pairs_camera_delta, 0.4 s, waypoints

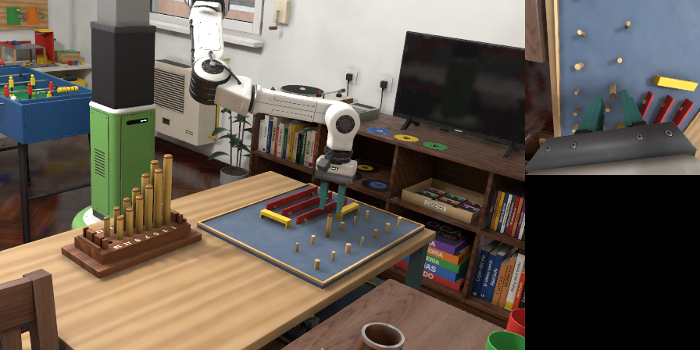R 175 78 1486, -8 94 33, -94 -18 28, 32. Base. Camera 658, 8 -94 -33

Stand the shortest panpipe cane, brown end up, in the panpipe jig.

position x=-2 y=+28 z=+11 rotation rx=+0.1 ry=-0.5 rz=-0.1 grip=-32 | base forward=+0 left=+0 turn_left=+0.0
